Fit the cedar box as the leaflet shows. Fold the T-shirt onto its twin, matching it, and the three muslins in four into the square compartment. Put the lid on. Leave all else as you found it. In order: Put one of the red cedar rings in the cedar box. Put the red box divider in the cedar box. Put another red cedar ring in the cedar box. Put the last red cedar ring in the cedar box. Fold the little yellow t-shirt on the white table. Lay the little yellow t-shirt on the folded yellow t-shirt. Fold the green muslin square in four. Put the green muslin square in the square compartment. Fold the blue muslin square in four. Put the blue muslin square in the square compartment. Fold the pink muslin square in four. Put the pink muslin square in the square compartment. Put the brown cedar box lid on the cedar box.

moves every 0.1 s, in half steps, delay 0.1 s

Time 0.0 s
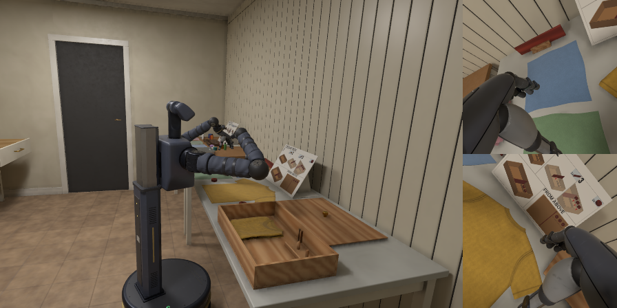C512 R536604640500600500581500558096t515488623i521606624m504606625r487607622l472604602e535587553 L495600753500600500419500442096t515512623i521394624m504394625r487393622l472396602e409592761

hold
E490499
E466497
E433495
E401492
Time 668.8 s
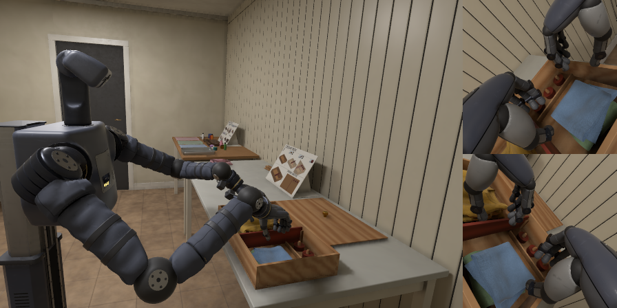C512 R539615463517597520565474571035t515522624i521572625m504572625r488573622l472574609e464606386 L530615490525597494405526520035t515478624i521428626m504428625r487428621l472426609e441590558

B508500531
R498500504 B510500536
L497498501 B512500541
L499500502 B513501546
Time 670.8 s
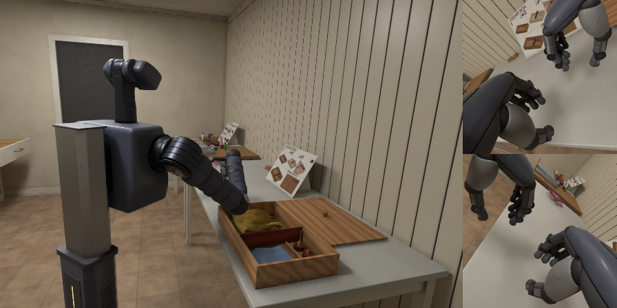C512 R491615611494597525479474594035t515522624i521572625m504572625r488573622l472574609e510606504 L464615619519597517429526435035t515478624i521428626m504428625r487428621l472426609e358590586

B523502582
B522502581
B522502580
B522502578
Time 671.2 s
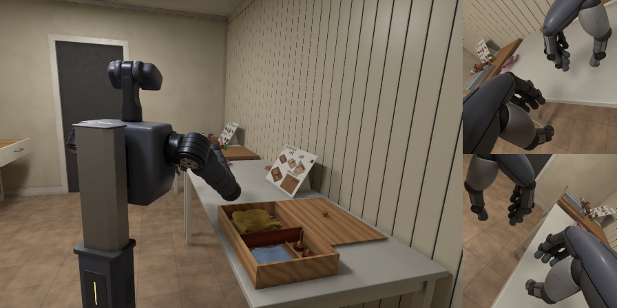C512 R457616638488597523456474586035t515522624i521572625m504572625r488573622l472574609e502606539 L428615638514597521448526419035t515478624i521428626m504428625r487428621l472426609e334590580

B522502575
B521502573
B519502570
B518502567
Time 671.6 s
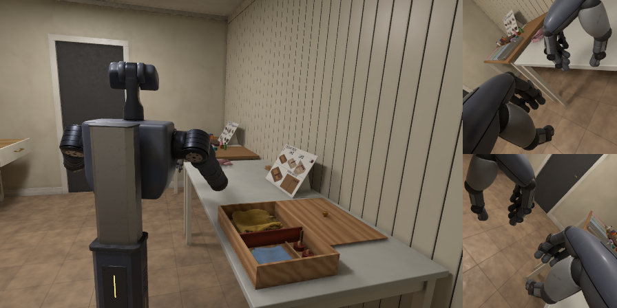C512 R415616655482597519435474571035t515522624i521572625m504572625r488573622l472574609e482606575 L387615648508597524471526408035t515478624i521428626m504428625r487428621l472426609e309590565

B518502563
B517502559
R502500501 L502500501 B515502555
B514502551
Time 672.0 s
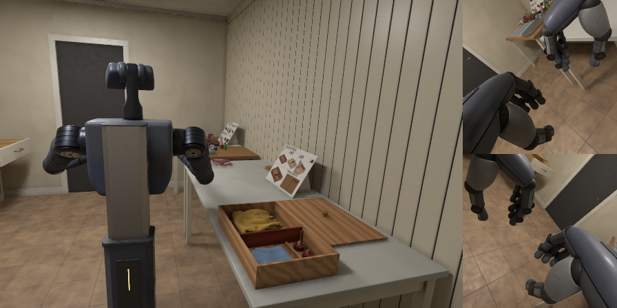C512 R382616660479597515422474557035t515522624i521572625m504572625r488573622l472574609e464606594 L356615648503597526489526404035t515478624i521428626m504428625r487428621l472426609e296590552

B513502546
B512501541
R502500501 L502500501 B510501537
B509501533
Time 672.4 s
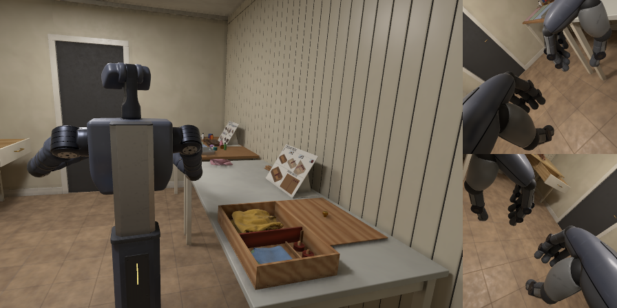C512 R358615660477597512415474546035t515522624i521572625m504572625r488573622l472574609e450606605 L334615645500597526503526403035t515478624i521428626m504428625r487428621l472426609e289590542

B507501528
R501498498 L501498498 B506501522
B504501516
R504500501500502500500 L504498501 B502501511
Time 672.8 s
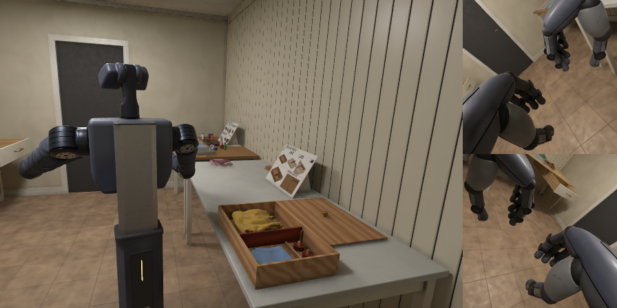C512 R346615659476597510412474540035t515522624i521572625m504572625r488573622l472574609e443606610 L323615642498597526510526404035t515478624i521428626m504428625r487428621l472426609e286590537

R504500501
B502501503
B507501502
L497502500 B512501500
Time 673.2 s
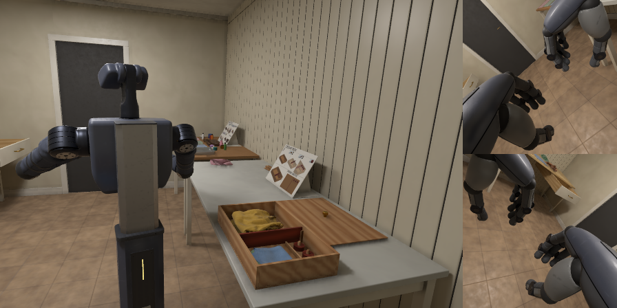C512 R343615658476597510411474539035t515522624i521572625m504572625r488573622l472574609e440606612 L321615641497597526512526404035t515478624i521428626m504428625r487428621l472426609e285590536

B517501497
B523501495
B528501493
B533500490
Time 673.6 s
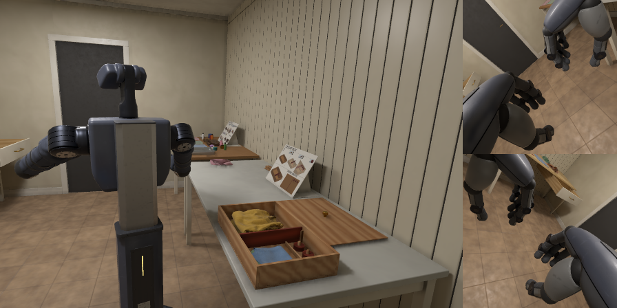C512 R336615665476597510411474537035t515522624i521572625m504572625r488573622l472574609e434606621 L314615647497597526514526404035t515478624i521428626m504428625r487428621l472426609e280590543

B538500489
B543500490
B547499491
B550499490
